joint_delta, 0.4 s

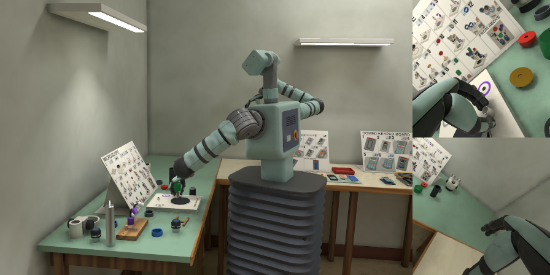R joints -49 82 81 119 128 -93 38, 303 -478 424, 0 0 -100, 100 6 0, 81, tips 13 -10 103, 18 89 104, 3 90 105. L joints 50 25 -68 94 54 -118 146, 467 75 42, 1 -3 -100, -84 -54 1, 21, tips 12 -23 105, 20 -56 105, 6 -56 105. Torso joints 278. Base. Camera -504 1468 631, 50 -85 -17, -86 -51 2

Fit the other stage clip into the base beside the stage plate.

Rt500500500i500500500m500500500 L503507540546551423517501t500500499i500500500m500500499 B500500500
